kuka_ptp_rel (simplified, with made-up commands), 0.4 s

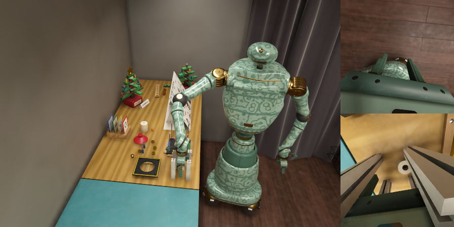R joints 75 47 -93 69 -119 78 82, 530 -370 820, 1 1 -100, -99 -16 -1, 110. L joints -21 27 -38 65 6 -44 -27, 24 339 496, -5 19 -98, 100 2 -5, 54. Torso joints 353. Base. Camera 1574 -150 1954, -80 -22 -56, -27 96 0

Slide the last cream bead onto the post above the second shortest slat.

R: PTP_REL {A1 -2.57, A2 -2.08, A3 0.45, A4 -3.92, A5 0.67, A6 -2.67, A7 -0.71}
